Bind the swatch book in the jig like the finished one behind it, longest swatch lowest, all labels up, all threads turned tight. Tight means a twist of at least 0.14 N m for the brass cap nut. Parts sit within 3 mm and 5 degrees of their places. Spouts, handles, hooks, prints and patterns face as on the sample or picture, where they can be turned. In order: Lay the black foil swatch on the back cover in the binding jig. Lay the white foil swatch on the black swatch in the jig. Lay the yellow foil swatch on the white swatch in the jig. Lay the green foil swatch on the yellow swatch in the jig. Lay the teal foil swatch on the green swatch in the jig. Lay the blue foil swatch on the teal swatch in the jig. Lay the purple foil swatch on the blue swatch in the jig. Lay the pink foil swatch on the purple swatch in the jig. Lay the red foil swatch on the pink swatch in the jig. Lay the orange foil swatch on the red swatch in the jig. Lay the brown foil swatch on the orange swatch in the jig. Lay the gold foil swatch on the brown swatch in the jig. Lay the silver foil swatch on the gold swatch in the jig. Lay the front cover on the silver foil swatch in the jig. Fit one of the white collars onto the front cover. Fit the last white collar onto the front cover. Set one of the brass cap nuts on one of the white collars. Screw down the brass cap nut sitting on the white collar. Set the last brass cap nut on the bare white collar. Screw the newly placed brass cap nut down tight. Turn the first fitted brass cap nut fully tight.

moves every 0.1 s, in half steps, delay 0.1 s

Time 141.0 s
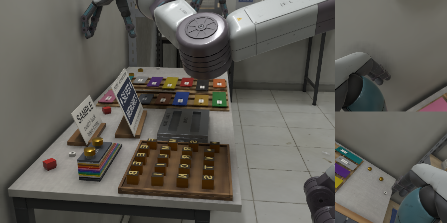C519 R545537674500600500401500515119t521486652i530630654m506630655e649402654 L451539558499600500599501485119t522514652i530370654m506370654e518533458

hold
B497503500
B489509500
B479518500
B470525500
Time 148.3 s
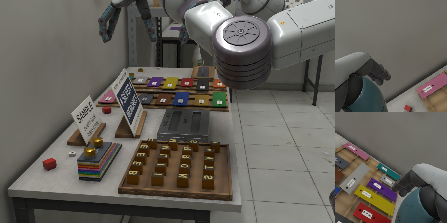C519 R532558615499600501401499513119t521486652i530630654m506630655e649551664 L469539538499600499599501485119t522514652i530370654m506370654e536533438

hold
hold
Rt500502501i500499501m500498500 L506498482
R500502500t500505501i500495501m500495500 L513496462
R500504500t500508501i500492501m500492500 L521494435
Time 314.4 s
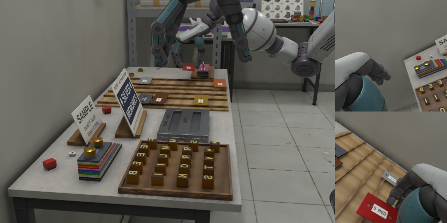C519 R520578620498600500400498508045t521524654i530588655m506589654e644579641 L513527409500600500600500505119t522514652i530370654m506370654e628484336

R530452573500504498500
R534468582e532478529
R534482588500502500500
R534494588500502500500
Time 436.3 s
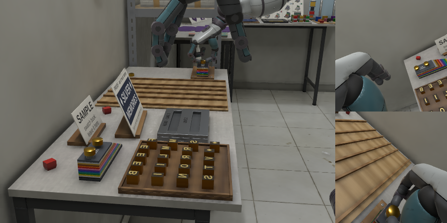C519 R536586646501600500401501488008t523537633i526577635m509554585e667499678 L513527409500600500600500505119t522514652i530370654m506370654e628484336

R503500497500558500500
R503500497502564500500m500500496
R501500498502572500500
R501500496502578500500e455510501
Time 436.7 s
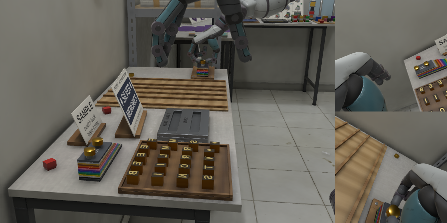C519 R537586646501600499405501532008t523537633i526577635m509554580e666500678 L513527409500600500600500505119t522514652i530370654m506370654e628484336

R501500496502590500500m500502499
R501500496502596500500t502506498i501493497m500501499
R501500498502554500500t501502499i501497499m500500501
R500500498504498499500t500499500i500500501m500499501
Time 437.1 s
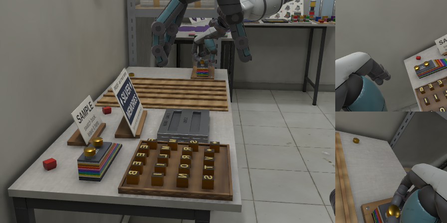C519 R537586645499600499442500581008t523537633i526577635m509555579e654503678 L513527409500600500600500505119t522514652i530370654m506370654e628484336

R500500500504448499500i500501500
R500500500502418500500t500499500
R500498502500412500500t500499500i500501499
R499500502500422500500t500497500i500502499
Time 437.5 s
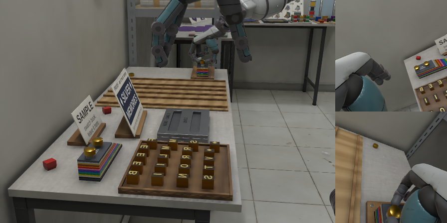C519 R537586645501600500414500552011t523536633i526579636m509555580e660502678 L513527409500600500600500505119t522514652i530370654m506370654e628484336

R496500501500430502500t500496500i499504499
R496498501499434502500t500499500i500502500
R499498502499438502500i500501500m500499505
R499498502498442500500t501501500m500500507
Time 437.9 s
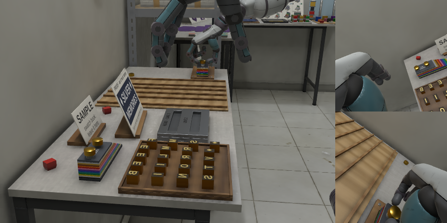C519 R536586645501600501400501503015t523533633i526582635m509555580e667500678 L513527409500600500600500505119t522514652i530370654m506370654e628484336

R499500502500444500500m500500508
R496500501500444500500t501502500i500498500m500501509
R496502501500442500500t500505500i500496500
R498500499498442500500i500496500e469500501
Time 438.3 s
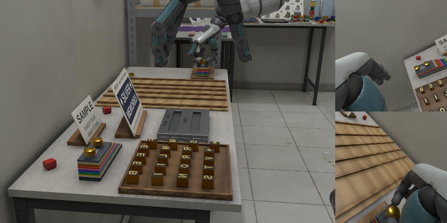C519 R536586645500600501407501462013t524534633i526581635m509554591e666500678 L513527409500600500600500505119t522514652i530370654m506370654e628484336

R498500499498442500500t500499500i500496500
R496496499500456500500i500500501
R498498499500492498500t500502499i500498499m500500499
R500500502500528498500t501506498i501495498m500499496
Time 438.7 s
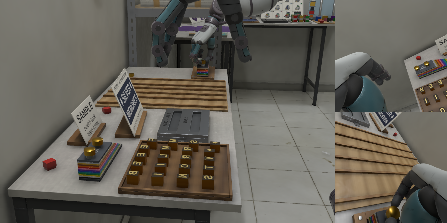C519 R535586645499600501425500433012t524534633i526578636m509555593e660501678 L513527409500600500600500505119t522514652i530370654m506370654e628484336

R504500501498548499500t501509497i501493497
R504498499498554500500m500500496
R502498500500556500500t501509497i501493497m500500496
R502500500500556500500m500500496
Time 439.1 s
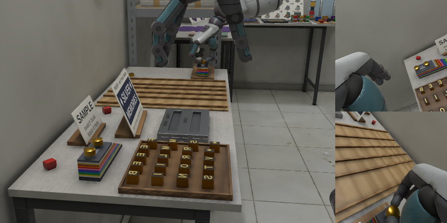C519 R536586646500600500407500462008t524536633i526576635m509554588e665500678 L513527409500600500600500505119t522514652i530370654m506370654e628484336

R501500498500556500500m500500496
R503498497500556500500m500500496
R501498498500558500500
R501500498500560500500m500500496
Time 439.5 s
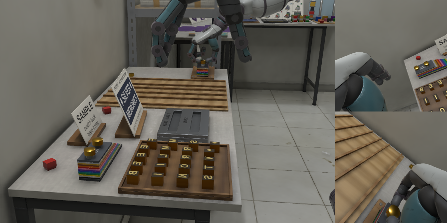C519 R536586646501600500400501502008t523537633i526577635m509554583e668499678 L513527409500600500600500505119t522514652i530370654m506370654e628484336

R501500498500568500500
R501498498502574500500
R503500497502582500500m500502499e446510499
R503500495502594500500
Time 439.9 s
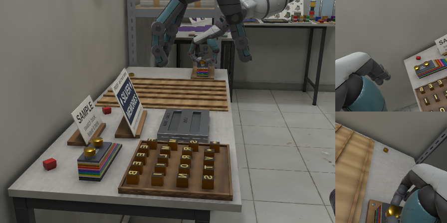C519 R537586646500600499414501551008t523537633i526577635m509554579e664501678 L513527409500600500600500505119t522514652i530370654m506370654e628484336

R501498496502582500500t501504498i501495498m500501500
R500500498504532499500t500501500i500499500m500499500
R500500500504478499500t500499500i500501500
R500500500502434500500m500499500
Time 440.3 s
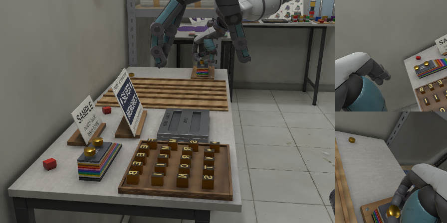C519 R537586646499600500439500580010t523536633i526577635m509555579e653503677 L513528409500600500600500505119t522514652i530370654m506370654e628484336

R500500500502414500500t500499500
R499498502500416500500t500498500i500500499
R498498500500426500500t500495500i500503499
R498500500499430502500t500498500i500501500
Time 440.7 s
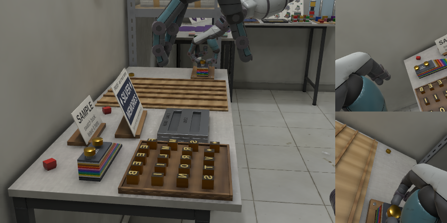C519 R537586646501600501406501534012t523535633i526579635m509555579e663501678 L513527409500600500600500505119t522514652i530370654m506370654e628484336

R499500502499436502500i500502500
R497498503499440502500m500499506
R496498501498442500500t501501500i500502500m500498509
R496500501500444500500m500499509
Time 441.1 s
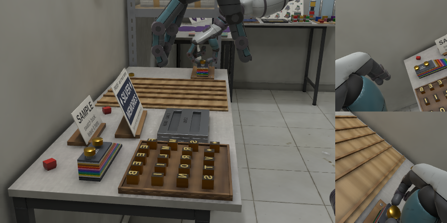C519 R536586645500600501401500488014t523533633i526581635m509554583e668499678 L513527409500600500600500505119t522514652i530370654m506370654e628484336

R498500500500458500500m500501507
R498500500498480500500m499501505
hold
hold
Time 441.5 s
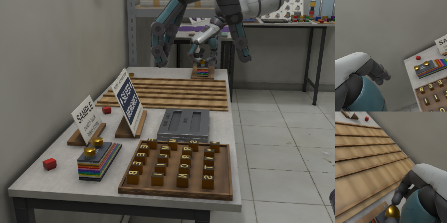C519 R536586646500600500406500465014t524534633i526583635m508554592e666500678 L513527409500600500600500505119t522514652i530370654m506370654e628484336

R500500500500496500500
R500500500500478500500t500504500i500497500
R500500500502456500500t500505500i500496500e473502500
R498500500502444500500t500502500i500496500
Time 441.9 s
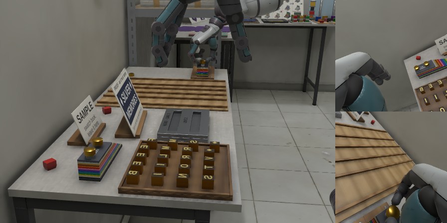C519 R536586645500600500411500455012t524535633i526581635m508554592e665500678 L513527409500600500600500505119t522514652i530370654m506370654e628484336

R496498499500450500500t500498500i500496500
R497500497498484499500t500499500i500499500
R500500500500520498500t500503498i500497498m501500498
R502500500500544500500t501508497i501495497m501500496
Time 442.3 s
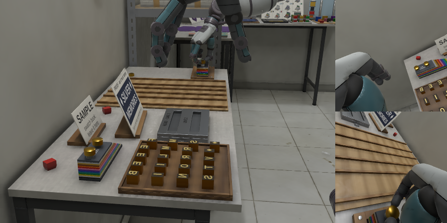C519 R535586645500600500423500436011t524534633i526578635m508554592e660501678 L513527409500600500600500505119t522514652i530370654m506370654e628484336

R504498499500552500500t501508497i501494497
R502498500498556500500t501508498i501493498m500500496
R502500500498556500500m500500496
R501498498500556500500t501508497m500500496
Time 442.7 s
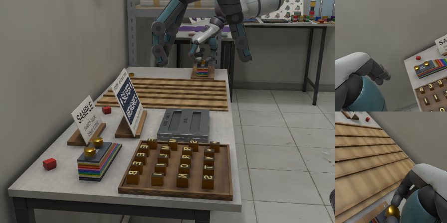C519 R536586646501600500405500469008t524536633i527576634m509554587e666500678 L513527409500600500600500505119t522514652i530370654m506370654e628484336

R503498497500558500500m500500496
R501500498500558500500t502508497m500500496
R501500498500558500500m500500496
R503500497500564500500
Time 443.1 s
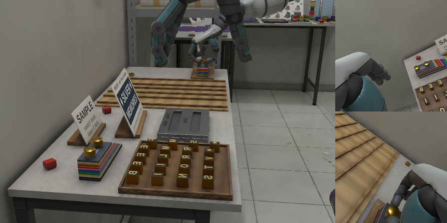C519 R536586646501600499401501510008t523537633i526577635m509554582e668499678 L513527409500600500600500505119t522514652i530370654m506370654e628484336

R503500497502572500500m500501498e465504500
R501500498502580500500
R501500498502592500500
R503500495502592500500t502505498i501495498m500501499
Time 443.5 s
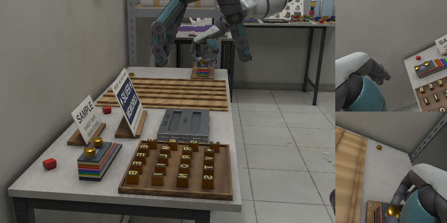C519 R537586646500600499420501560008t523537633i526577635m509555580e662500678 L513527409500600500600500505119t522514652i530370654m506370654e628484336

R501500496502548500500t500502499i500498499m500500499
R500500498504494499500t500499500i500501500m500499500
R500500500503446497500m500499501
R500498500502416500500t500499500
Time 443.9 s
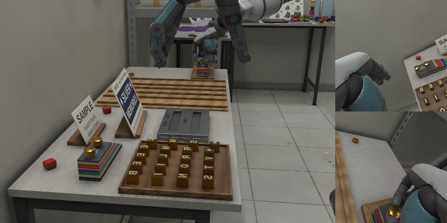C519 R537586645500600500435500576010t523536633i526579635m509555579e654503678 L513528409500600500600500505119t522514652i530370654m506370654e628484336

R499498502500412502500t500498500i500500499
R499498502500422502500t500496500i500502499
R496500501498430500500i500504499
R496500501498434500500t500499500i500502500
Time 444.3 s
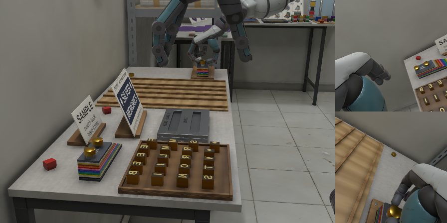C519 R537586645501600501403501525014t523533633i526580634m509555580e665500678 L513527409500600500600500505119t522514652i530370654m506370654e628484336

R499498502499440502500t500501500m500500505
R499498502499442502500m500500507
R499500502498444500500i500500501m500500508
R496500501500444500500t501502501i500498501m499500509
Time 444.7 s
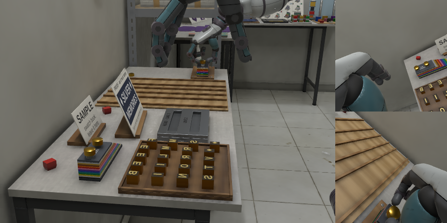C519 R536585645500600501402501481014t523534633i526582635m509554585e668499678 L513527409500600500600500505119t522514652i530370654m506370654e628484336

R496500501500444500500t501504501i500496501
R496500499500442500500i500495500m500500504e469500501
R498500499500442500500t500499500i500495500
R496498499498458500500t500499499i500499499
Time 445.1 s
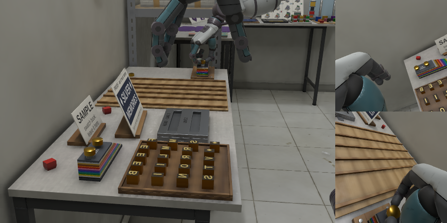C519 R536586645500600501418500443010t524536634i526578636m508554593e663500678 L513527409500600500600500505119t522514652i530370654m506370654e628484336

R498500500498496499500t500503498i501497498m500500498
R500500502500528498500t500508497i501494497m500499496
R504498501500546498500
R504498499500554500500t501505498i501496498m500500496
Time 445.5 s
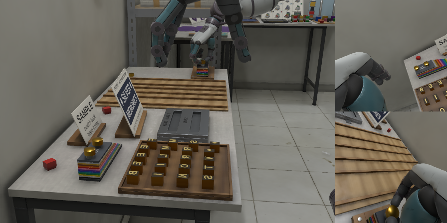C519 R536586645500600500417500444009t524536633i527576635m509554590e661500678 L513527409500600500600500505119t522514652i530370654m506370654e628484336

R502498500498556500500t502506498i501495498m500500496
R502498500498556500500t502507497i501494497m500500496
R501498498500556500500m500500496
R501498498500558500500t501509497i501492497m500500496
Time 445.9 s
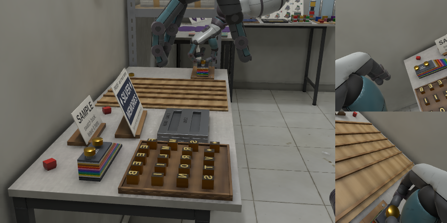C519 R536586646501600499402501482008t524536633i527576635m509553585e667499678 L513527409500600500600500505119t522514652i530370654m506370654e628484336

R501498498500558500500m500500496
R501500498500560500500
R501500498502566500500m500501497
R501498498502574500500
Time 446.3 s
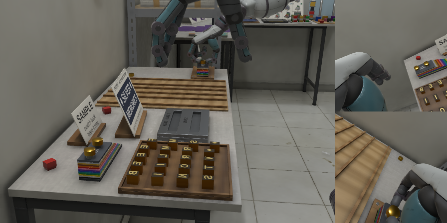C519 R537586646501600499403501525008t523537633i526576635m509554581e667499678 L513527409500600500600500505119t522514652i530370654m506370654e628484336

R503500495502582500500e444508499
R503500495502594500500t503508497m500501499
R501498496502582500500t502505498i501495498
R499500496501532498500t500501500i500499500m500500501
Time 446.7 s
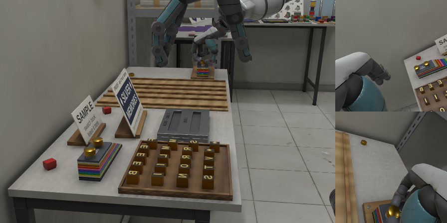C519 R537586646499600499436500577008t523537633i526576635m509555579e657501678 L513527409500600500600500505119t522514652i530370654m506370654e628485336

R500500498503478497500t500499500i500501500m500499501
R500500500504434499500t500499500
R500498502502412500500t500499500i500500499
R499498502500416500500t500498500i500500499
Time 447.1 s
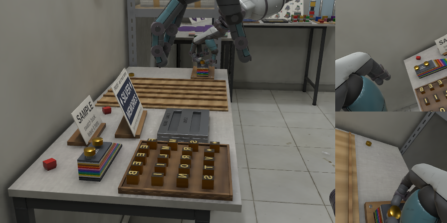C519 R537586645501600501420500560010t523535633i526578636m509554580e657502678 L513527409500600500600500505119t522514652i530370654m506370654e628484336

R499500502499426502500t500495501i500503500
R498500500499432502500t500497500i500501500
R499500502500436502500t500499500i500502500
R496498501500440500500t501502500i500502500m500500506
